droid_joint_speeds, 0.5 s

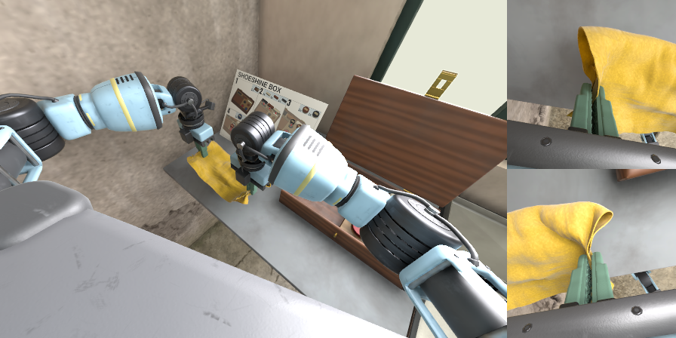R joints 88 -11 -74 71 -119 99 98, 447 136 105, 1 3 -100, -36 -93 -3, 4. L joints 101 54 -87 91 -95 83 15, 527 341 108, 1 -3 -100, -36 -93 2, 3. Torso joints 452. Base. Head 20 50. Camera 159 26 562, 60 22 -77, 34 -94 0

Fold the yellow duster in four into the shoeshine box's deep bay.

[0.03, 0.08, -0.01, 0.12, 0.05, 0.01, 0.05, 1.00, 0.02, -0.02, 0.02, 0.04, 0.01, 0.01, 0.06, 0.95, -0.001, 0.000, 0.000, 0.000, 0.00, 0.00]
